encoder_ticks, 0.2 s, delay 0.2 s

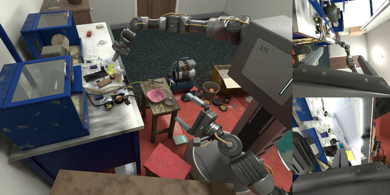R joints 56 66 -48 49 -55 -1 -27, 606 -707 787, 61 0 -80, -80 0 -61, 1. L joints 26 21 -34 126 -40 -16 -55, 451 -39 942, 31 -95 0, -31 -10 94, 110. Torso joints 622. Camera 744 327 1456, -24 -66 -72, -94 34 0
2688,2797,1499,2609,1425,2038,1743,1,2349,2289,1666,3482,1588,1868,1424,110,622

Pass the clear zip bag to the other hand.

2695,2864,1529,2717,1364,2020,1803,0,2349,2289,1666,3482,1588,1868,1424,110,622
